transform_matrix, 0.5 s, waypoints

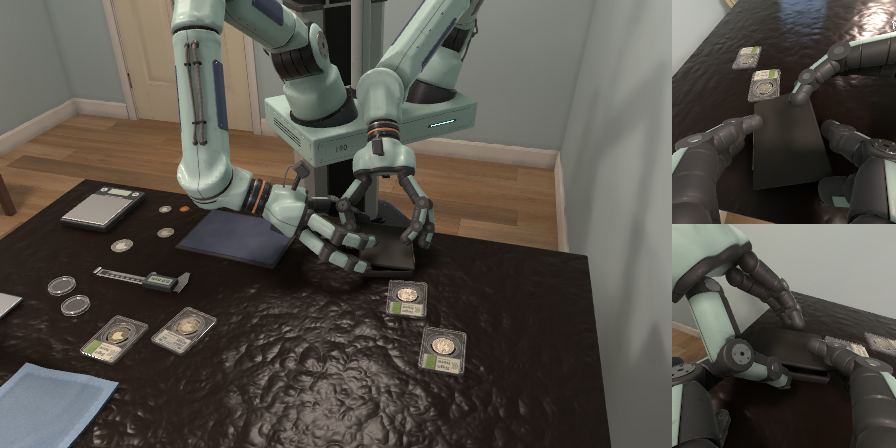R 603 -365 39, 46 79 -40, 88 -46 10, 98, tips 0 -63 176, 15 39 178, -15 77 177. L 624 -328 36, 64 -35 -68, -57 -82 -11, 89, tips 0 60 176, 15 -36 176, -15 -66 179. Camera 1291 -774 590, -74 39 -55, 47 88 -1
right matrix: 0.105 0.882 0.459 0.603 0.398 -0.461 0.793 -0.365 0.911 0.100 -0.399 0.039; gripper: 0.098; thumb: 0.000 -0.063 0.176; index: 0.015 0.039 0.178; middle: -0.015 0.077 0.177
left matrix: 0.516 -0.566 0.643 0.624 -0.458 -0.816 -0.352 -0.328 0.724 -0.112 -0.680 0.036; gripper: 0.089; thumb: 0.000 0.060 0.176; index: 0.015 -0.036 0.176; middle: -0.015 -0.066 0.179

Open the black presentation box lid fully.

right matrix: 0.097 0.882 0.462 0.602 0.393 -0.461 0.796 -0.365 0.914 0.104 -0.391 0.038; gripper: 0.084; thumb: 0.000 -0.051 0.176; index: 0.015 0.041 0.178; middle: -0.015 0.055 0.179
left matrix: 0.517 -0.568 0.641 0.576 -0.463 -0.815 -0.349 -0.280 0.721 -0.116 -0.684 0.096; gripper: 0.106; thumb: 0.000 0.064 0.176; index: 0.015 -0.061 0.178; middle: -0.015 -0.069 0.178
